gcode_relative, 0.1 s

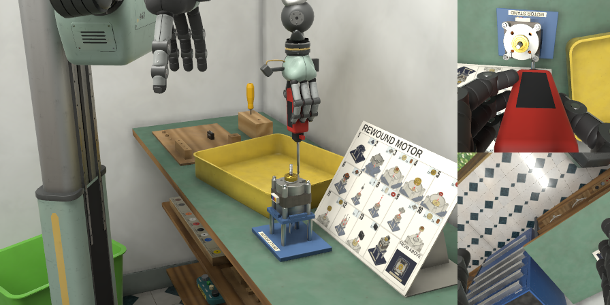R 362 -560 1349, 0 0 -100, 0 100 0, 126, tips 0 -75 145, 23 74 147, 0 74 147, -23 74 147. L 488 25 1125, 1 -2 -100, -51 86 -2, 35, tips 0 27 145, 23 -24 146, 0 -26 146, -23 -23 146. Base. Camera 628 -1426 1528, -20 92 -32, 98 20 -3

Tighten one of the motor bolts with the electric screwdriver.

T2 G91 G1 X-0.8 Y-0.1 Z2.6 A-0.3 B-0.3 C-0.9 S20.7
